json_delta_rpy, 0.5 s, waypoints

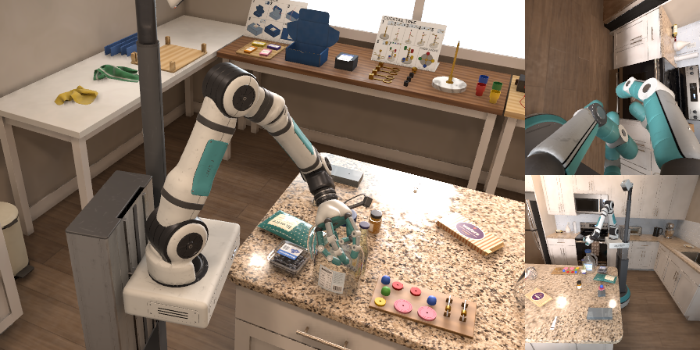R 459 146 293, 46 -71 -54, -79 -60 12, 40, tips 0 28 100, 20 -6 147, 18 25 147, -15 20 147, -20 -6 147. Base. Camera 439 -982 1204, -15 84 -52, 98 21 4

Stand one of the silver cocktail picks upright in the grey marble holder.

{"arm": {"position": {"x": 0.1, "y": 0.6, "z": -0.1}, "rotation": {"roll": 0.0, "pitch": -0.1, "yaw": 0.0}, "thumb": {"thumb_x": 0.0, "thumb_y": -0.1, "thumb_z": 0.1}, "index": {"index_x": -0.2, "index_y": 0.2, "index_z": 0.0}, "middle": {"middle_x": 0.0, "middle_y": 0.1, "middle_z": -0.1}, "ring": {"ring_x": 0.3, "ring_y": -0.2, "ring_z": -0.1}, "little": {"little_x": 0.2, "little_y": 0.2, "little_z": 0.0}}, "base": {"forward": 9.8, "left": 0.1, "turn_left": 1.9}}
